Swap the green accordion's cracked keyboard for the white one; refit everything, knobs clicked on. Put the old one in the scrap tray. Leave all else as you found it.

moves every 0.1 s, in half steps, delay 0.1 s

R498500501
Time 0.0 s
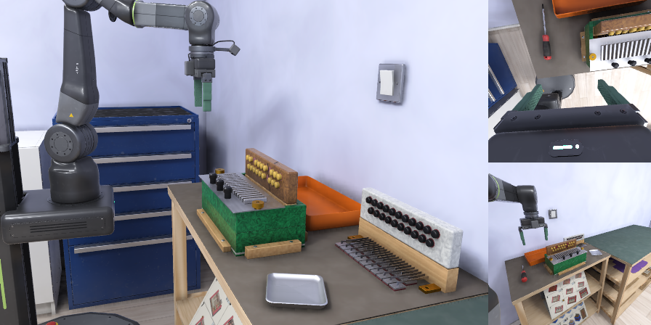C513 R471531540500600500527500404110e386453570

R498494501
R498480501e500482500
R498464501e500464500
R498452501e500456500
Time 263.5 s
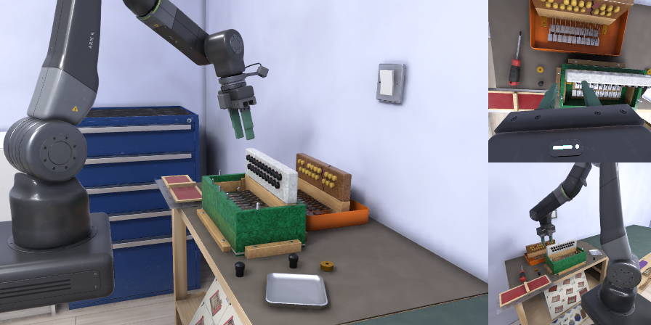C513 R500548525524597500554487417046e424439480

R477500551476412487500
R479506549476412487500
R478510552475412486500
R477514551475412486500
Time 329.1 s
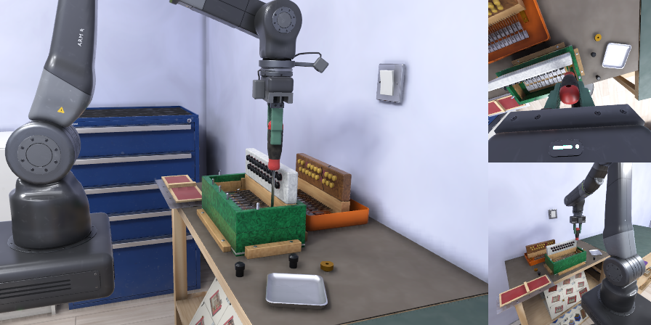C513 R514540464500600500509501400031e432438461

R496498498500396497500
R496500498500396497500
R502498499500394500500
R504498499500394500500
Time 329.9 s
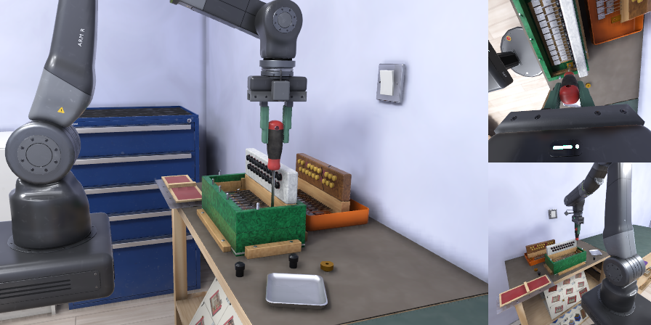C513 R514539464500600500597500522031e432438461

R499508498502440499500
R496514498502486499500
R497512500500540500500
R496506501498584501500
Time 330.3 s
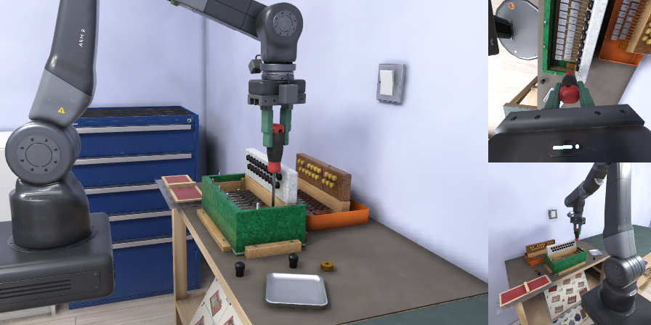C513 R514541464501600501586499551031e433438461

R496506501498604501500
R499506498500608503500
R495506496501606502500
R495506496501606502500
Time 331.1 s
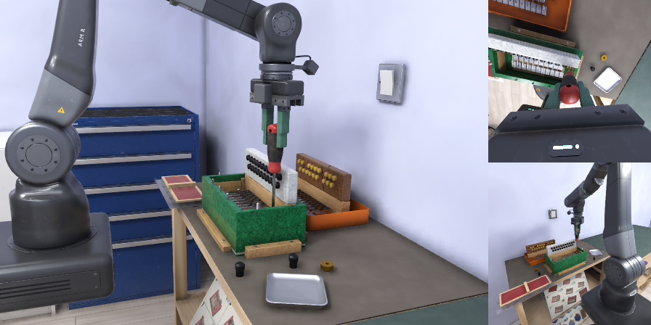C513 R514541464500600501560500420031e432438462

R494506499501606502500
R497506502500606503500
R497506502500608503500
R498506504500608503500
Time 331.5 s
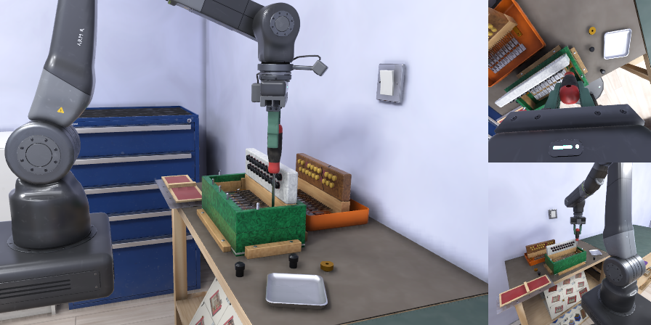C513 R513541464501600501484501401031e432438461

R500506503500608503500
R497506502501608502500
R498506501501606502500
R498506501501606502500
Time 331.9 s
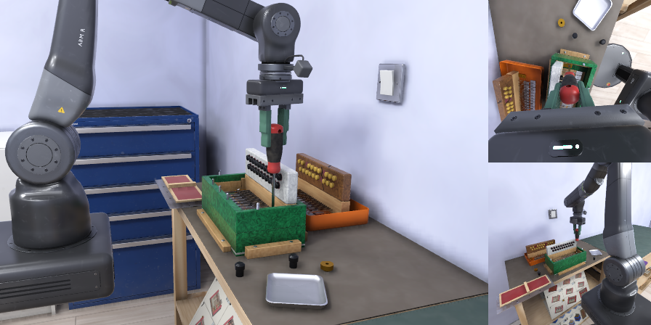C513 R513541465501600501413501452031e432438462

R498506501501608502500
R500506500501608502500
R501506502500608503500
R501506502500608503500
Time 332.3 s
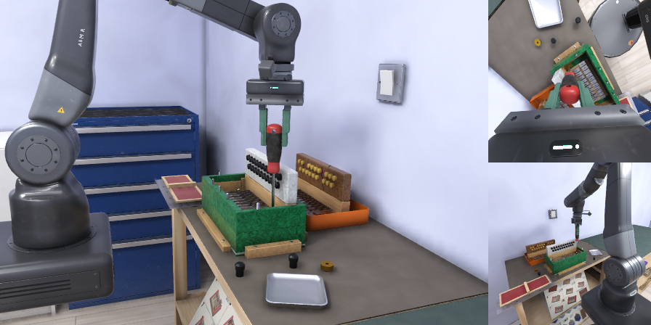C513 R514541465501600501402500519031e432438462

R498506501500606500500
R497506500500600500500
R497506500500564500500
hold
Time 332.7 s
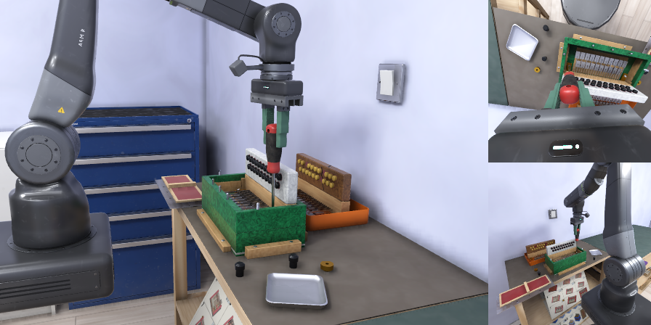C513 R514541465501600501444500583031e432438462

hold
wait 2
R498496501
R501488502500494503500
R499488498501456502500
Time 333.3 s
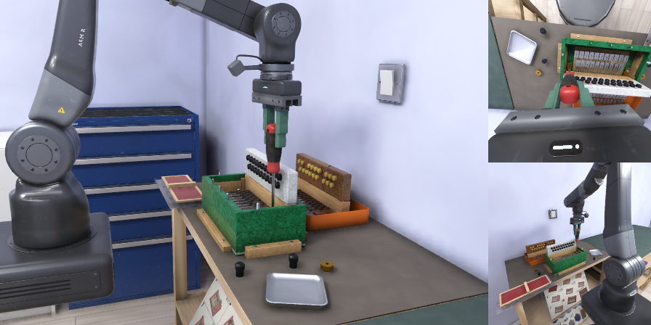C513 R514541465501600501452500588031e432438462

R498494501500416500500
R494498502499400498500
R496498501500396500500
R496498501500394500500
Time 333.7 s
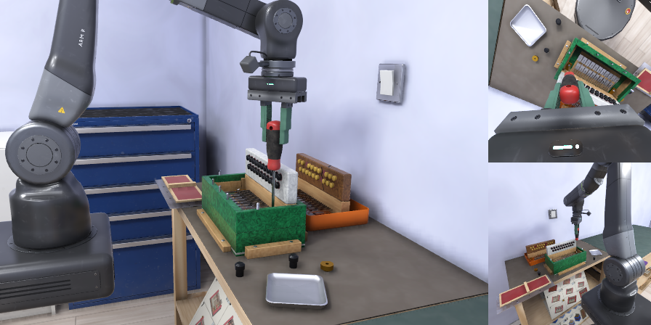C513 R514540465500600500415500552031e432438462

R496498498502394499500
R495498496502396499500
R498498497500396500500
R496500498499394498500
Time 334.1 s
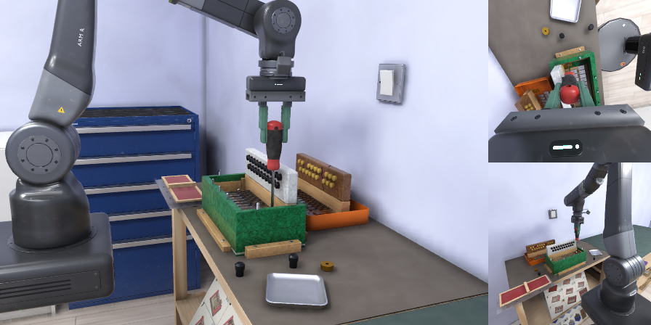C513 R513540465500600501403500475031e431438461

R499500498500394500500
R499498498500396500500
R499498498500396500500
R496498498499394498500
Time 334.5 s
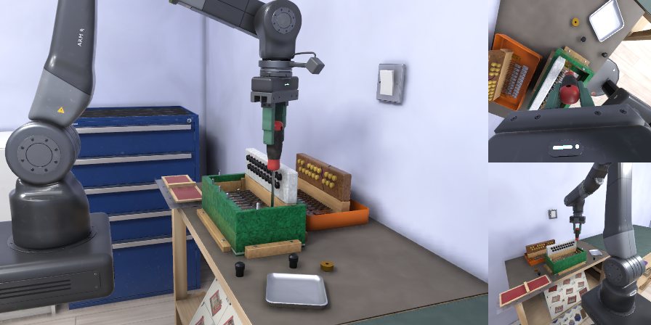C513 R513540464500600501451500413031e432438461

R497498500499394498500
R499498498500396500500
R500500497500396500500
R502500499500394500500
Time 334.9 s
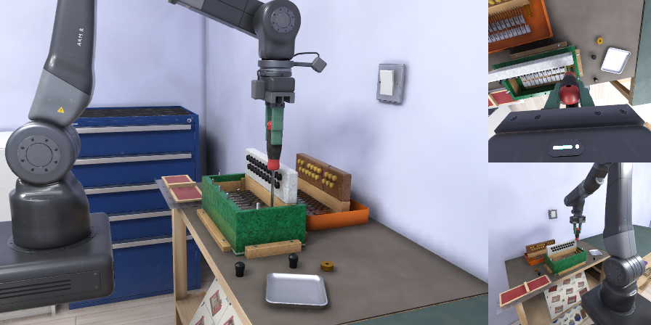C513 R513540464500600500529500404031e431438461

R502498499500394500500
R500498497502396499500
R500498497502396499500
R498498501499394498500
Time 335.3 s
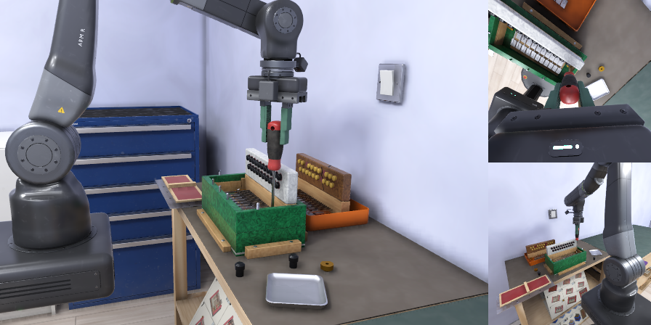C513 R514540464500600501589501454031e432438461

R500498503499394498500
R502498503500396500500
R501500502500402500500
R499510498502440499500
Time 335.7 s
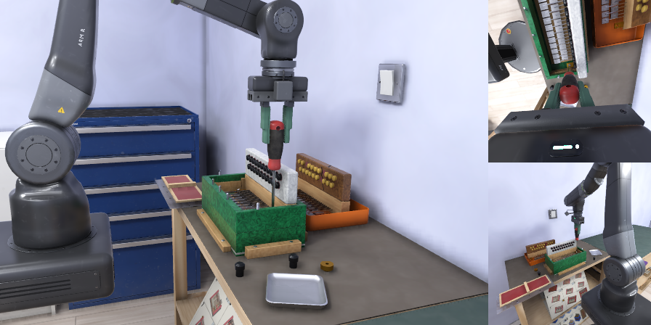C513 R514540464500600500597500523031e433438462

R496516498502486499500
R497510500500542500500
R497506500498584501500
R496506501498602501500
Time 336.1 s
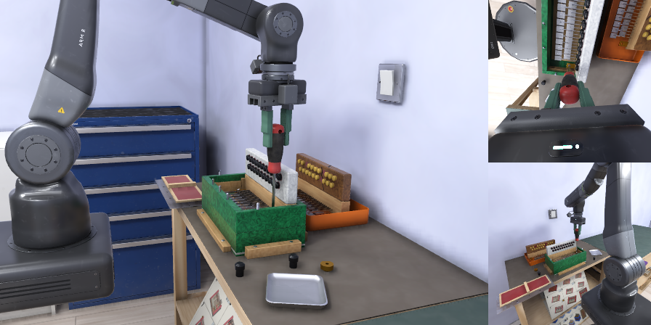C513 R514541464500600501590499544031e433439462

R496506501498606501500
R495506496501608502500
R495506496501608502500
R497506500500608503500
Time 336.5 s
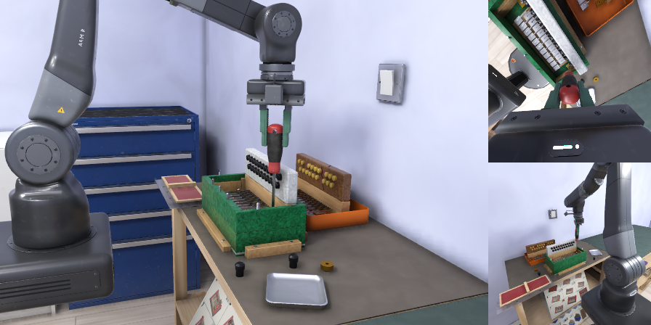C513 R514541464501600501595500468031e432438461

R496506501500608503500
R496506501500606503500
R496506501500606503500
R497506502500608503500
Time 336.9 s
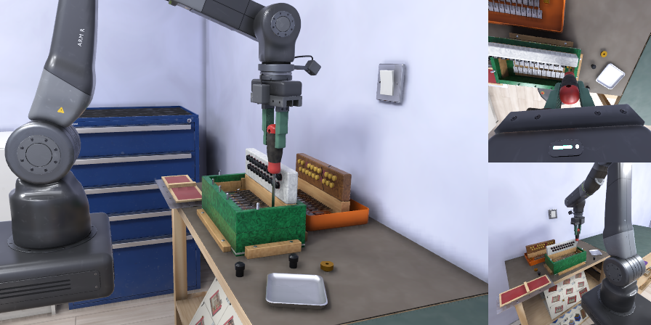C513 R514541464501600501552501414031e432438461

R497506502500608503500
R497506502500608503500
R497506502500608503500
R496506501501606502500
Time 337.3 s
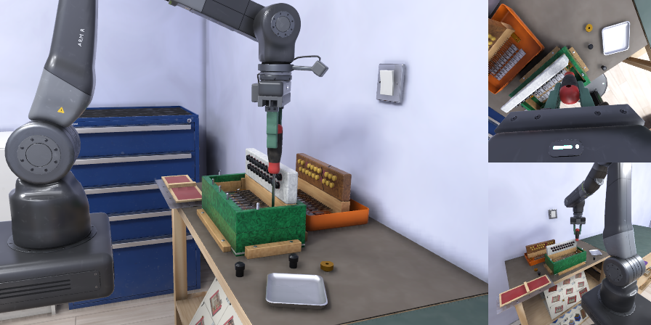C513 R513541464501600501465501406031e432438462

R497506500501606502500
R500506503500608503500
R500506503500608503500
R500506503500608503500
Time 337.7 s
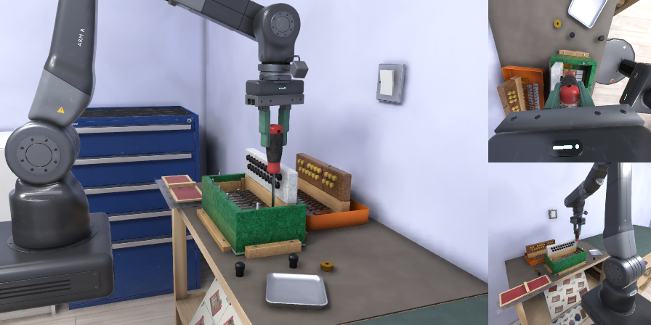C513 R514541465501600501408501460031e432438462

R500506500501608502500
R500506500501606502500
R497506502500606500500
R500506503498608501500
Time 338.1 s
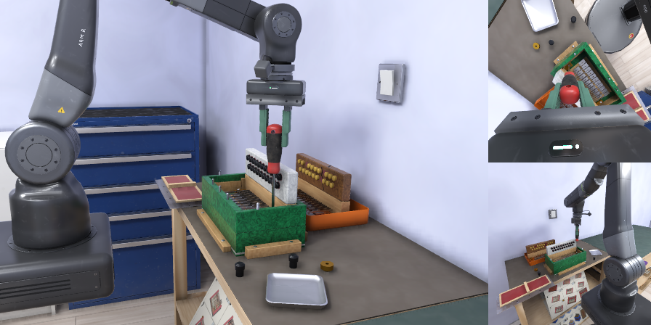C513 R514541465500600501408500538031e433438462

R499506498501600502500
R499506498501562502500
R499506498501524502500
hold
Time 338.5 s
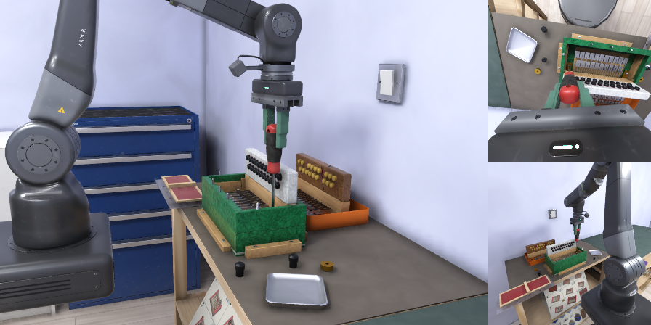C513 R514541465501600501450500587031e432438462

hold
R498496501
R500488503498494501500
R497488500500456500500
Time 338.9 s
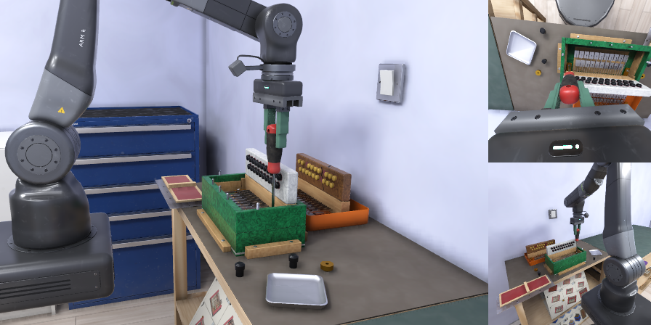C513 R514541465500600501452499588031e433439462

R497494502500416500500
R497498502500398500500
R497498502500396500500
R493498497502396499500
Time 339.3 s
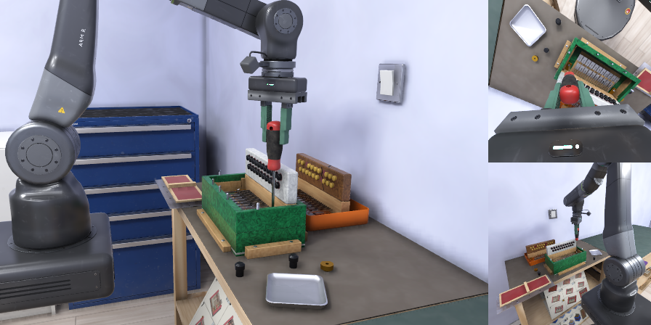C513 R514540465500600500420500560031e432438462

R495498496502394499500
R494498499499394498500
R494500499499396498500
R497498500500396500500
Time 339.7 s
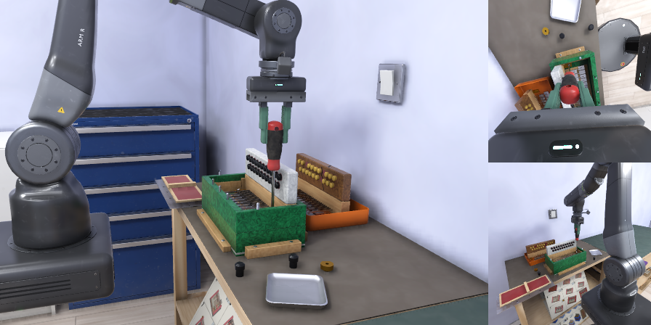C513 R513540465500600501403500474031e431438462

R499498498500394500500
R498500497500394500500
R498500497500396500500
R499498498500396500500
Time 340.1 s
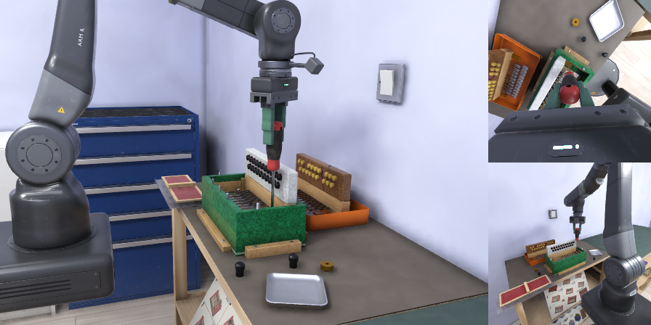C513 R513540465500600501451500413031e431438461

R500498497500394500500
R497498500499394498500
R497498495500396497500
R499498496502396499500
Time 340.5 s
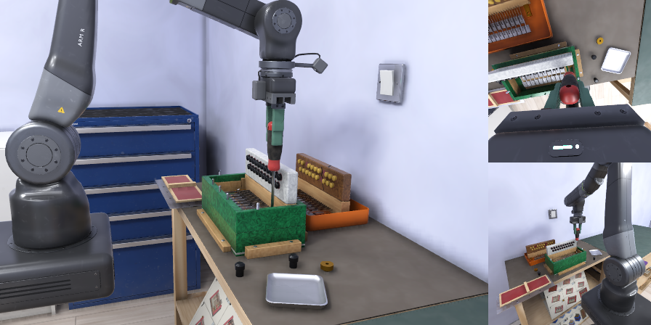C513 R513540464500600500519500402031e431438461

R502500499500394500500
R500500500499394498500
R500498500499396498500
R503498500500396500500
